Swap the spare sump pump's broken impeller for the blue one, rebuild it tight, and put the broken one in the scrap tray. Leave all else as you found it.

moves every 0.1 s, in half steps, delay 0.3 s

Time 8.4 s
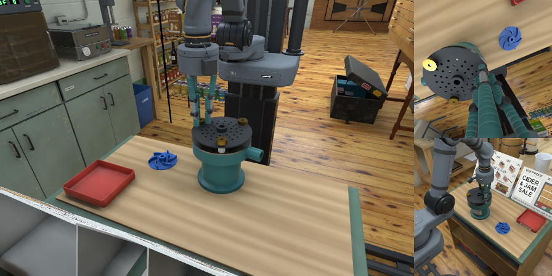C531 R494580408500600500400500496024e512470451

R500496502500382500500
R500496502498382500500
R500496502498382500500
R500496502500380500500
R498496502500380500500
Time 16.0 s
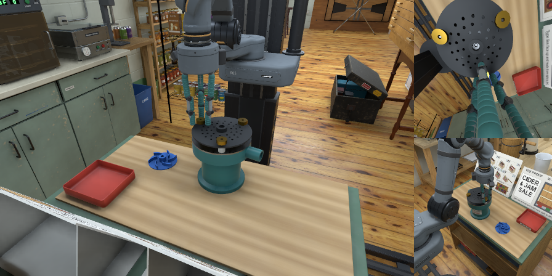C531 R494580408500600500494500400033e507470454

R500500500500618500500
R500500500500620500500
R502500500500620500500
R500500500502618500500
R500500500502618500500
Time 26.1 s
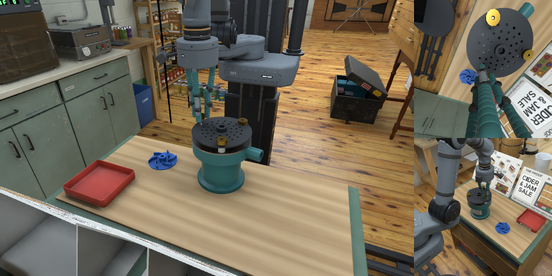C531 R494576408500600500575500434024e505470457

R395530534502610500500
R397546533500612502500
R403558532500612502500
R405562532500610502500
R405566530502610502500
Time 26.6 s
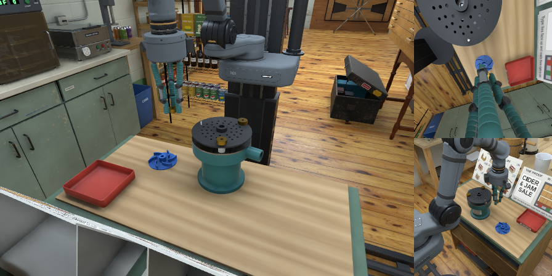C531 R471575416501600501492501400024e495471460

R405566530500610502500
R407566531500610502500
R410566529499610504500
R414574528501610504500
R423580523502610502500
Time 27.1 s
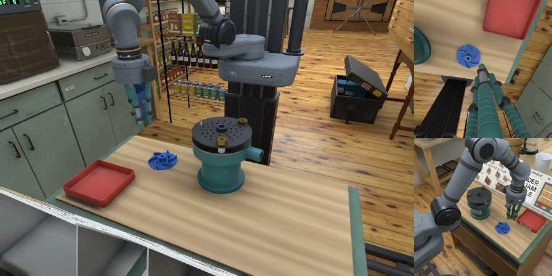C531 R446592424501600501410502457024e477480455

R449584513500610502500
R475582506499610504500
R492564501501610504500
R500542498501602504500
R503522496500564502500
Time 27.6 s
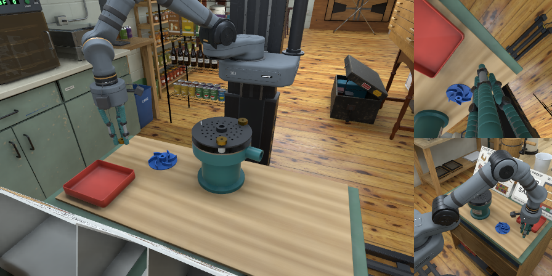C531 R425612431502600501417501556024e459497453

R502508498500524502500
R502504498500504500500
hold
hold
R502504498500498500513
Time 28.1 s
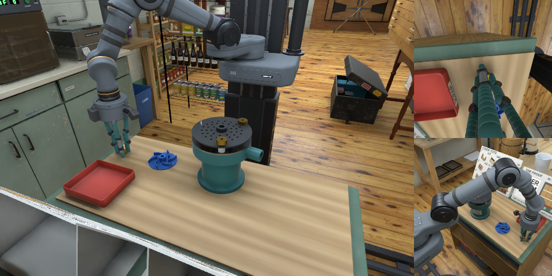C531 R424622432500600500474500597024e457503450

hold
hold
hold
R500500500
hold
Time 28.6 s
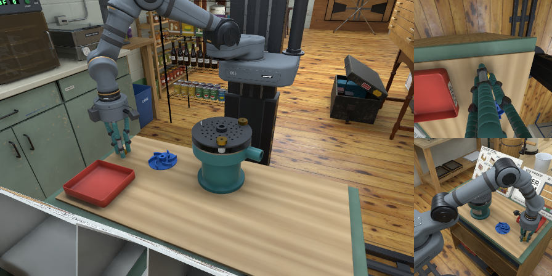C531 R424622432500600500474500597028e457503450

R500498500
R500480500
R502458498500504500500
R509434495500528500500
R522416488500554500500
R550408470500564498500
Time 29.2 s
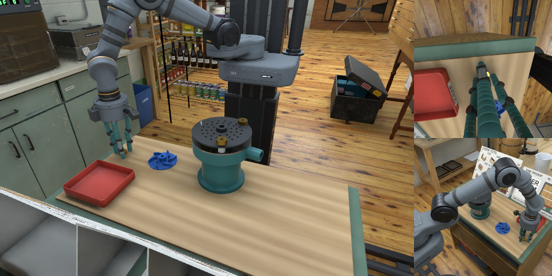C531 R424621431500600500474500596037e458502451

R579412453500566498500
R593418443502568498500
R597422442502568498500
R599424442502568498500
R599424444502568498500
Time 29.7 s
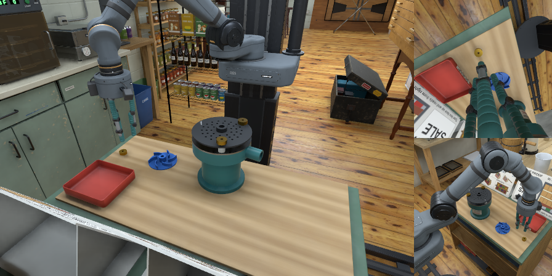C531 R434599426500600499518501598037e472487451

R602430441500568498500
R606438437500566498500
R611454434500566498500
R615472433502568498500
R616488431502568498500
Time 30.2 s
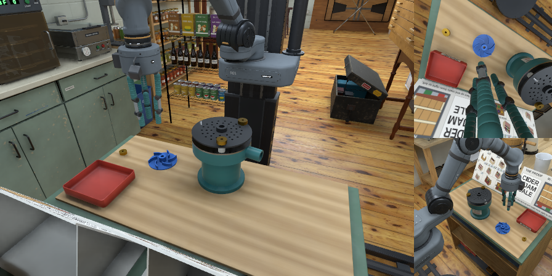C531 R457581412499600500568501573037e497476447

R616498431500566498500
R609502436500566500500
R597502444500568500500
R572504458498568500500
R545508473498562498500
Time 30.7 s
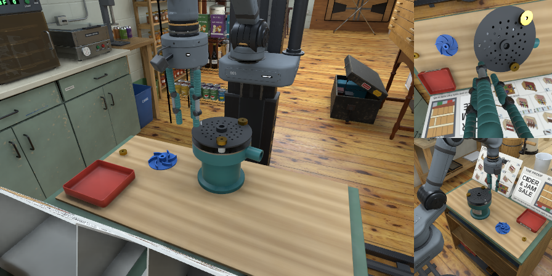C531 R491572392500600500599500513037e518475439

R520506487498538498500
R505502497500514500500
R500500500500502500500
hold
R500502500
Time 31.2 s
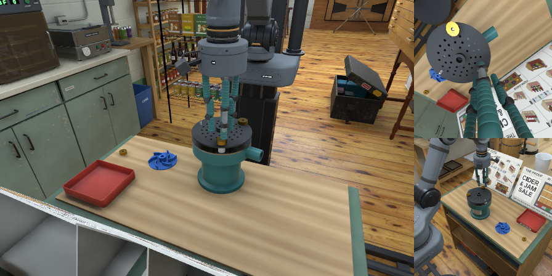C531 R508573382500600500591500460037e528478433

R498518500
R498534500
R498534500
R500524500
R500512500
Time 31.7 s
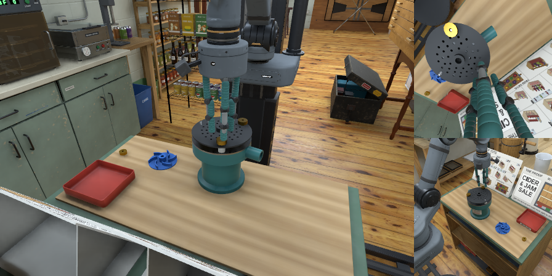C531 R508575382500600500591500459037e528478433

hold
hold
hold
R500500502500496500480
R500500502500486500500
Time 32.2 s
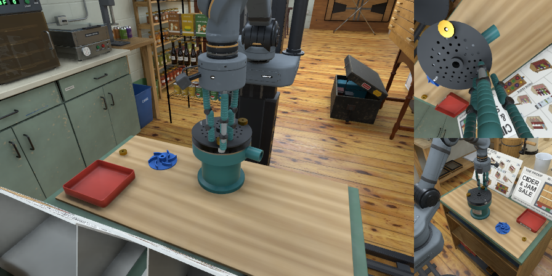C531 R507580382500600500591500459037e527480431

R500500500500448500500
R500500500500408500500
R500498500498388500500
R498498500498384500500
R498498500500384500500
R498498500500384500500
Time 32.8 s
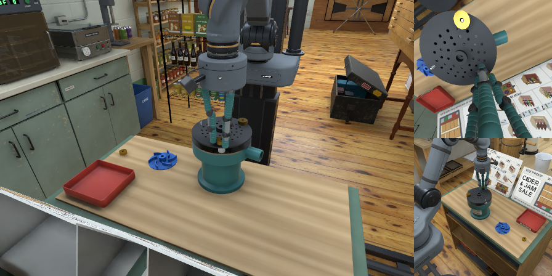C531 R508580382500600500600500495025e527480431

R500498500498384500490
R500498502498384500500
R500498502498384500500
R500498502498384500500
R500498502500386500500
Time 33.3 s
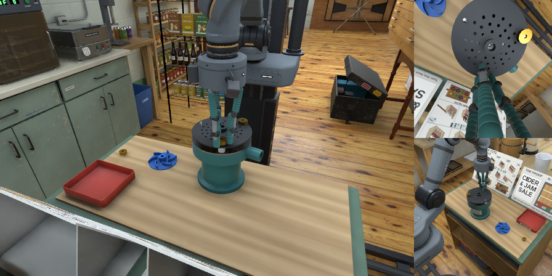C531 R507580382500600500551500586024e524479431

R500496502500386500500
R500496502500384500500
R498496502500384500500
R498496502500384500500
R498496502498384500500
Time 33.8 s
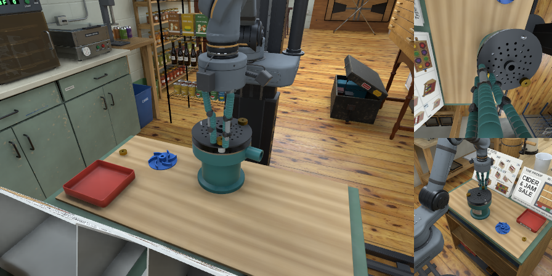C531 R507580382500600500449500586024e521478432

R498496502498384500500
R498496502500386500500
R498496502500386500500
R498496502498384500500
R498496502498384500500
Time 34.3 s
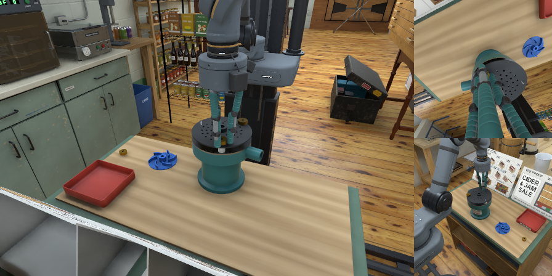C531 R508580382500600500400500494024e518478433

R498496502500384500500
R498496502500384500500
R498494502498384500500
R498494502498384500500
R498494502498384500500
